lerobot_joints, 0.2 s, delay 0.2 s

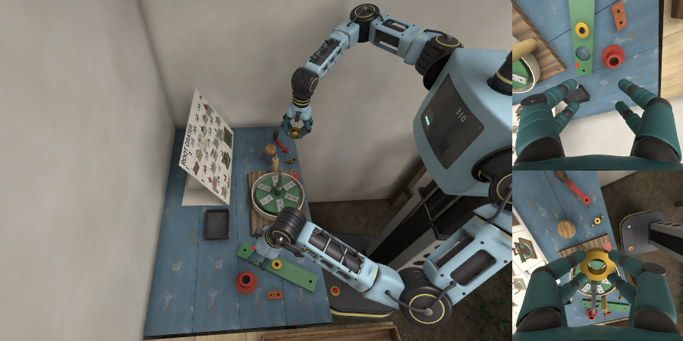R joints 89 58 -106 110 83 -74 -114, 439 -238 221, 0 0 -100, -98 22 0, 29, tips 19 -23 130, 19 22 129, -19 22 130, -19 -23 130. L joints 32 32 -34 90 41 -85 -80, 554 220 174, 26 -10 -96, 32 95 -1, 55, tips 19 36 131, 19 -36 131, -19 -36 131, -19 35 131. Torso joints 877. Base. Camera 568 529 959, 1 -61 -79, -100 -5 2
{"right_j1.pos": 89.1, "right_j2.pos": 58.0, "right_j3.pos": -106.3, "right_j4.pos": 110.1, "right_j5.pos": 83.5, "right_j6.pos": -73.9, "right_j7.pos": -114.3, "right_grip.pos": 26, "right_thumb_x.pos": 18.5, "right_thumb_y.pos": -23.2, "right_thumb_z.pos": 129.6, "right_index_x.pos": 18.6, "right_index_y.pos": 22.3, "right_index_z.pos": 129.3, "right_middle_x.pos": -18.6, "right_middle_y.pos": 21.8, "right_middle_z.pos": 129.6, "right_ring_x.pos": -18.6, "right_ring_y.pos": -23.5, "right_ring_z.pos": 129.8, "left_j1.pos": 32.5, "left_j2.pos": 32.2, "left_j3.pos": -33.9, "left_j4.pos": 89.6, "left_j5.pos": 40.9, "left_j6.pos": -84.8, "left_j7.pos": -80.4, "left_grip.pos": 50, "left_thumb_x.pos": 18.8, "left_thumb_y.pos": 35.6, "left_thumb_z.pos": 130.8, "left_index_x.pos": 18.6, "left_index_y.pos": -35.9, "left_index_z.pos": 130.6, "left_middle_x.pos": -18.6, "left_middle_y.pos": -35.6, "left_middle_z.pos": 130.8, "left_ring_x.pos": -18.6, "left_ring_y.pos": 35.4, "left_ring_z.pos": 130.8, "t1.pos": 876.6, "forward.pos": 0.0, "left.pos": 0.0, "turn_left.pos": 0.0}

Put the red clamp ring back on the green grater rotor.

{"right_j1.pos": 89.2, "right_j2.pos": 58.0, "right_j3.pos": -106.3, "right_j4.pos": 110.1, "right_j5.pos": 83.5, "right_j6.pos": -74.0, "right_j7.pos": -114.3, "right_grip.pos": 13, "right_thumb_x.pos": 18.1, "right_thumb_y.pos": -5.1, "right_thumb_z.pos": 123.2, "right_index_x.pos": 21.6, "right_index_y.pos": -9.7, "right_index_z.pos": 113.3, "right_middle_x.pos": -15.6, "right_middle_y.pos": -9.3, "right_middle_z.pos": 114.6, "right_ring_x.pos": -15.6, "right_ring_y.pos": 9.5, "right_ring_z.pos": 113.8, "left_j1.pos": 29.7, "left_j2.pos": 31.1, "left_j3.pos": -34.3, "left_j4.pos": 73.9, "left_j5.pos": 40.1, "left_j6.pos": -68.1, "left_j7.pos": -89.4, "left_grip.pos": 50, "left_thumb_x.pos": 18.8, "left_thumb_y.pos": 35.8, "left_thumb_z.pos": 130.9, "left_index_x.pos": 18.6, "left_index_y.pos": -36.3, "left_index_z.pos": 130.7, "left_middle_x.pos": -18.6, "left_middle_y.pos": -36.2, "left_middle_z.pos": 130.8, "left_ring_x.pos": -18.6, "left_ring_y.pos": 35.7, "left_ring_z.pos": 130.8, "t1.pos": 876.6, "forward.pos": 0.0, "left.pos": 0.0, "turn_left.pos": 0.0}
